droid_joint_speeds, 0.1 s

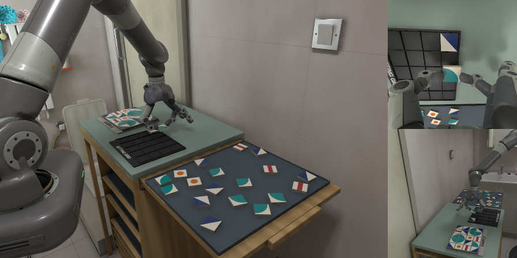R joints -48 36 7 94 -22 56 24, 423 469 900, 3 1 -100, 95 32 3, 32, tips 0 -30 158, 30 114 166, 0 25 160, -30 113 166. Torso joints 725. Base. Camera 285 -550 1341, 23 88 -41, 96 -27 -3

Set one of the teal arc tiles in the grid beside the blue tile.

[-0.09, 0.11, 0.01, -0.04, -0.02, -0.07, 0.09, 0.89, 0.000, 0.000, 0.000, 0.000, 0.000, 0.000, 0.000, 0.000, 0.000, 0.000, 0.000, 0.000, 0.000, 0.000, 0.000, 0.00]
